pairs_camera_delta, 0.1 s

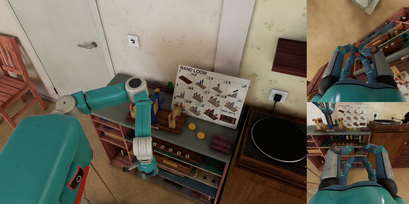R 10 550 879, 48 -62 62, 66 72 22, 29, tips 0 -21 123, 21 0 123, 0 21 123, -21 0 123. L -22 312 1000, 8 69 72, -94 -19 28, 8, tips 0 9 121, 12 0 121, 0 -13 122, -10 0 121. Base. Camera 1125, -8 -69 -72

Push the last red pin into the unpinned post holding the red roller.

R: position x=+1 y=+1 z=+0 rotation rx=+0.0 ry=-0.1 rz=+0.1 grip=+1 thumb thumb_x=+0 thumb_y=+0 thumb_z=-1 index index_x=+0 index_y=+0 index_z=+0 middle middle_x=+0 middle_y=+0 middle_z=-1 ring ring_x=+0 ring_y=+0 ring_z=-1 | L: position x=+1 y=+1 z=+0 rotation rx=+0.1 ry=-0.1 rz=+0.1 grip=-8 thumb thumb_x=+1 thumb_y=-29 thumb_z=-25 index index_x=-42 index_y=-2 index_z=-48 middle middle_x=+1 middle_y=+43 middle_z=-52 ring ring_x=+39 ring_y=-2 ring_z=-41 | base forward=-39 left=-2 turn_left=+3.2
